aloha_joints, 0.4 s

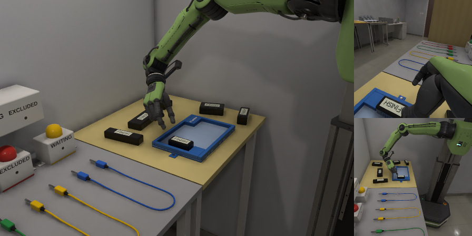R joints -59 82 61 70 77, 215 -515 92, -10 50 -86, 90 42 14, 33, tips 15 13 124, 15 80 125, 6 43 74, -10 41 66. Torso joints 755. Base. Camera 807 233 546, -59 -69 -42, -77 64 1
[-1.033, 1.437, 1.065, 1.224, 1.351, 0.35, 0.015, 0.013, 0.124, 0.015, 0.080, 0.125, 0.006, 0.043, 0.074, -0.010, 0.041, 0.066, 0.755, 0.000, 0.000, 0.000]

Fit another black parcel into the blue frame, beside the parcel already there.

[-0.977, 1.467, 1.011, 1.049, 1.204, 0.35, 0.015, 0.014, 0.124, 0.015, 0.079, 0.125, 0.006, 0.043, 0.074, -0.010, 0.041, 0.066, 0.755, 0.000, 0.000, 0.000]
